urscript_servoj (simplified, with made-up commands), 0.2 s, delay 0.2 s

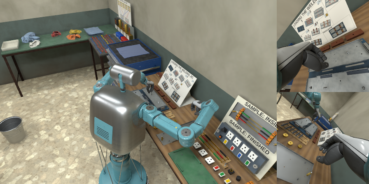R joints 100 106 -74 105 137 -72 -58, 392 -437 191, 15 21 -97, 55 79 26, 22, tips 15 29 124, 22 65 125, 4 65 125. L joints 104 25 -82 119 58 -93 84, 495 33 126, 0 -1 -100, -99 13 0, 10, tips 15 -35 124, 21 -59 125, 5 -59 125. Torso joints 202. Base. Camera -761 -848 1198, 64 52 -57, 61 -79 -4
right: servoj([1.7451, 1.8444, -1.2880, 1.8248, 2.3960, -1.2651, -1.0085])
right: rq_move(197)
right: set_thumb([0.015, 0.029, 0.124])
right: set_index([0.022, 0.065, 0.125])
right: set_middle([0.004, 0.065, 0.125])
left: servoj([1.8165, 0.4307, -1.4397, 2.0740, 1.0100, -1.6249, 1.4653])
left: rq_move(229)
left: set_thumb([0.015, -0.035, 0.124])
left: set_index([0.021, -0.059, 0.125])
left: set_middle([0.005, -0.059, 0.125])
set_torso([0.202])
set_base([0.000, 0.000, 0.0000])

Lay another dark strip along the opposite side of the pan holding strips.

right: servoj([1.7457, 1.8475, -1.2874, 1.8279, 2.3968, -1.2651, -1.0083])
right: rq_move(196)
right: set_index([0.022, 0.066, 0.125])
left: servoj([1.8174, 0.4311, -1.4394, 2.0779, 1.0103, -1.6265, 1.4673])
left: set_thumb([0.016, -0.035, 0.124])
left: set_index([0.021, -0.060, 0.125])
set_base([-0.012, 0.015, -0.0957])
